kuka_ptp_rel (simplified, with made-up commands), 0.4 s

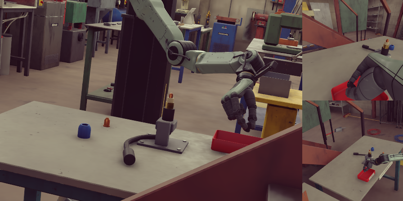R joints -64 49 53 -44 -76 113, 567 656 93, 35 49 -80, 82 -58 0, 4, tips 19 39 148, 21 71 150, 8 53 76, -14 52 67. Torso joints 559. Camera 2093 900 458, -91 -35 -21, -38 92 13

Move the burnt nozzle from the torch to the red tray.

PTP_REL {A1 0.11, A2 3.14, A3 -11.25, A4 -0.74, A5 3.80, A6 3.72}
GRIP(0.0)
